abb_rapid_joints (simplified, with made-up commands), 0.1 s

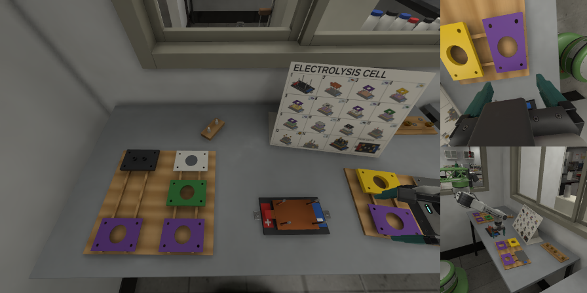R joints 96 104 -122 116 -91 55 -69, 575 -264 84, 0 0 -100, -100 8 0, 94. Torso joints 473. Base. Camera 510 197 529, 52 2 -85, 3 -100 0
MoveAbsJ [96.3,104.2,-121.8,116.4,-90.6,55.2,-69.5], v10, fine, tool0;
g_MoveTo 93.6;
Set_torso [472.5];
Set_base [0.0,0.0,0.0];

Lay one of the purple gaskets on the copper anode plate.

MoveAbsJ [98.5,101.9,-123.2,108.6,-88.2,54.7,-78.7], v400, fine, tool0;
Set_base [-0.1,0.0,0.0];
